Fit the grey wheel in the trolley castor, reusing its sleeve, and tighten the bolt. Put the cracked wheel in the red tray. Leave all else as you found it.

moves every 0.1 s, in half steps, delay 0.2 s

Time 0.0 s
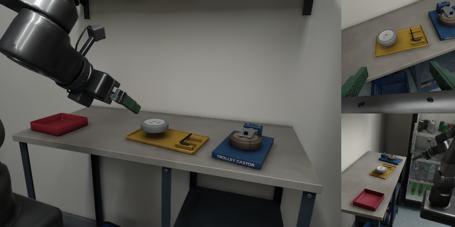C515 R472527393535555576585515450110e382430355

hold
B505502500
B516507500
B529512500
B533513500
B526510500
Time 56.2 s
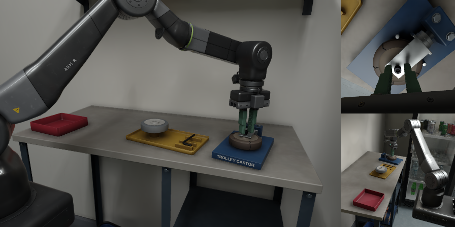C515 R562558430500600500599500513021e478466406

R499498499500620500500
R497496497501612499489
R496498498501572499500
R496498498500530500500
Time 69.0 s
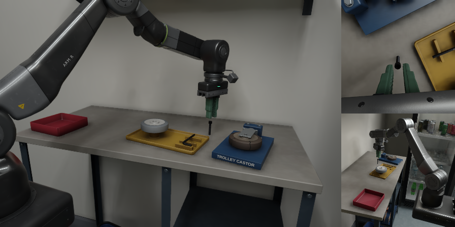C515 R541555464500600503420502440016e465462420

R530478430521560502540
R536482419527570502540
R539486413530576502540
R539486413530576502540
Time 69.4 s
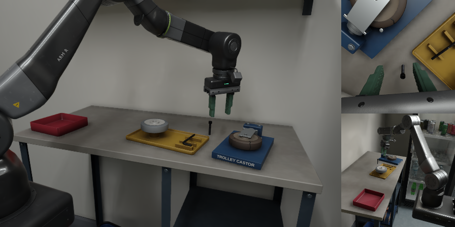C515 R548550450504598518402507479069e466456407

R537494420527570502500
R534500429524562502500
R527512444518550502500
R519520459513536502500
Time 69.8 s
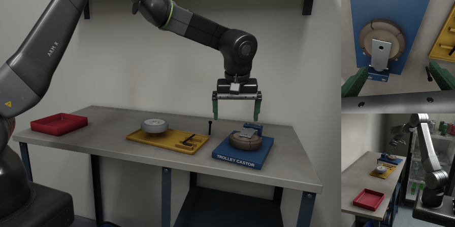C515 R556550433516593533406504533109e466451395

R510526476508522500500
R506526489506510500500
R502522496
R499514499500502500500
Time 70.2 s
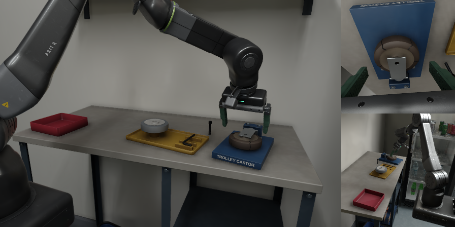C515 R559555427521591537414500550109e468452392

R497506500
hold
hold
hold
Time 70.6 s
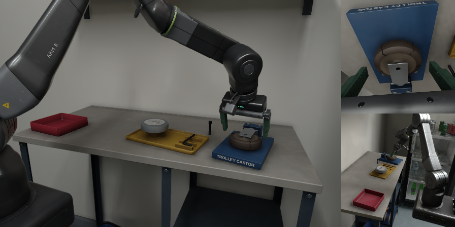C515 R560557427522591536414500551109e469453393

R500504500
R500512503
R504522507500498500500
R505528511
R507532513
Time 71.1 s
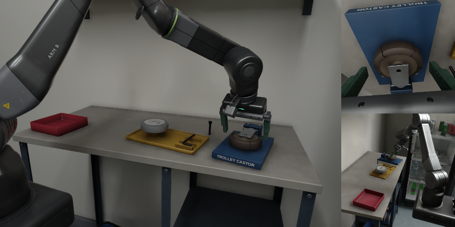C515 R560560428521591537414500551109e471454394

R504530513
R503522509
R503514506
R500504503
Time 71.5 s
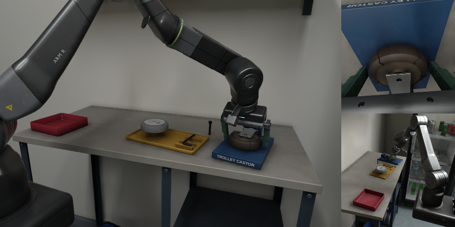C515 R562567430521591537414500550109e474458396

hold
R497498500500500500487
hold
hold
hold
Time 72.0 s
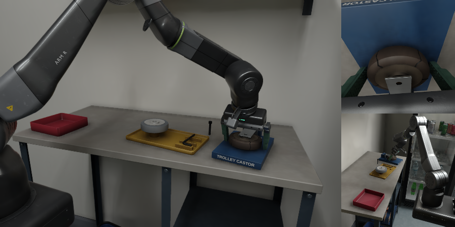C515 R562567431521591537414500550109e475459396

hold
hold
R496498498500500500496
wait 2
R499498499
hold
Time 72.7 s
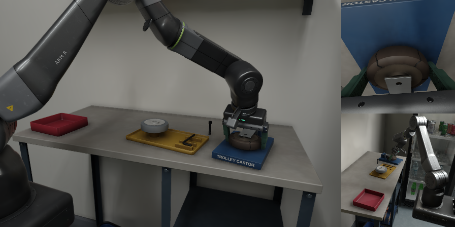C515 R562567431521591537414500550099e475459396

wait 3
R497496497
R496496496
R492496488
R485496478
R479496470
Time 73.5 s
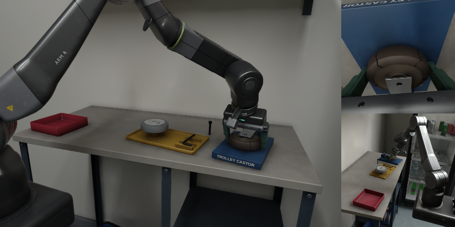C515 R562567430521591536414500550099e475458396

R475496463
R474496458
R475496460
R477498461
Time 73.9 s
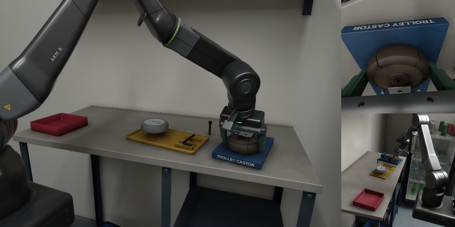C515 R557567422521591537414500550099e472455392

R477500464500498500500
R482498476500490500500
R489500486500480500500
R494500494500470500500
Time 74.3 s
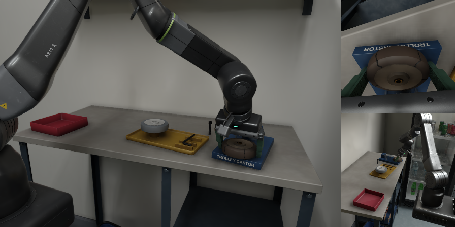C515 R553567415520591537412500548099e470452388

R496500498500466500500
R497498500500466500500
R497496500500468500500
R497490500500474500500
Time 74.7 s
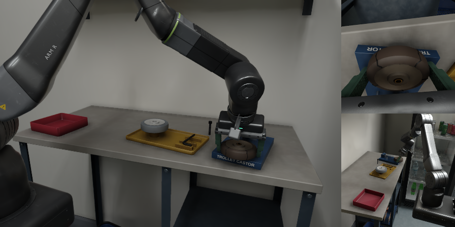C515 R552567414511591541403500526099e473455387

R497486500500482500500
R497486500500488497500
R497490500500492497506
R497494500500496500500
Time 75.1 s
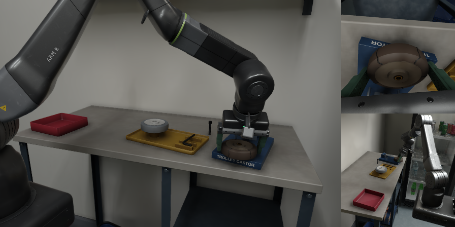C515 R552566415505591542401500511100e474455386

hold
R499498499500500500505
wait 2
R497498500
hold
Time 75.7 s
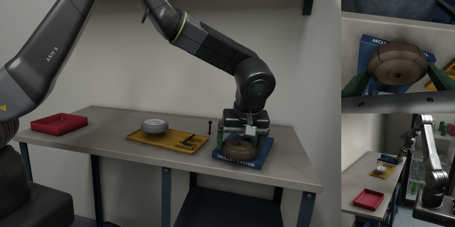C515 R552565415504591542400500509099e475455386

hold
hold
hold
R497498500500500500510
R497498500500500500506
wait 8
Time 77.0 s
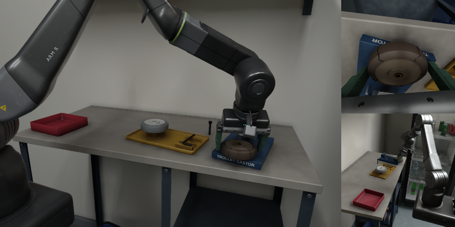C515 R552565415504591542400500509105e474455386

R499508499
R499514499500500500491
R499510499
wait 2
R497510500500504500496
